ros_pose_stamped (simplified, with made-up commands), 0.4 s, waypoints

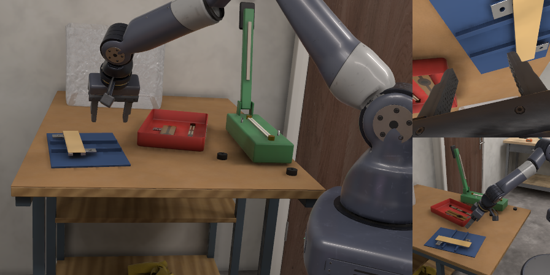R 698 -148 103, 33 -45 -83, 80 59 0, 64. Base. Camera 93 932 402, 30 -92 -26, -94 -33 8
pose: {position: {x: 0.6982, y: -0.1478, z: 0.1033}, orientation: {x: 0.431, y: 0.854, z: -0.131, w: 0.260}}
gripper: {position: 0.0638}
base: {forward: 0.0000, left: 0.0000, turn_left: 0.000}

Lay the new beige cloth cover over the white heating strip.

pose: {position: {x: 0.7599, y: -0.0992, z: 0.0758}, orientation: {x: 0.418, y: 0.859, z: -0.130, w: 0.265}}
base: {forward: 0.0000, left: -0.0001, turn_left: 0.000}
